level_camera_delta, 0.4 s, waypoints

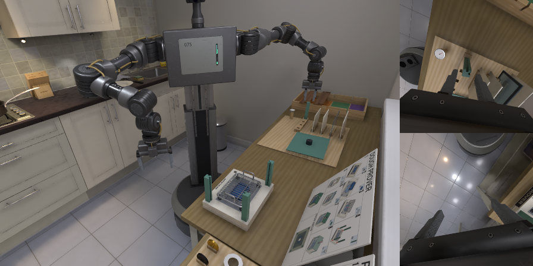R -209 528 716, 0 100 0, 99 0 13, 110. L 699 499 1347, 0 100 0, 88 0 -47, 40. Base. Camera 1413, -3 47 88, 100 6 0

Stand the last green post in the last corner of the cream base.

R500500500 L500561499501499500500 B500500500
